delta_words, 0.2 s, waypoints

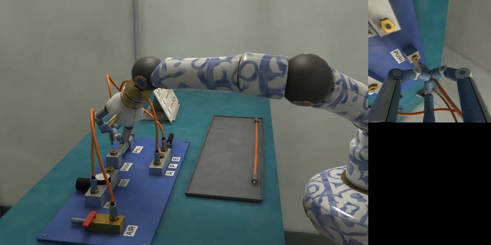R -188 384 1012, -45 72 53, -42 -69 59, 2, tips 0 -7 130, 9 3 134, -10 4 134. Base. Camera 497, 0 34 94, 100 0 0

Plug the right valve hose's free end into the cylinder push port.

R right 1 down 6 away 1 tipaway 0 close 2t500502500i491497494m508497495 B500500500
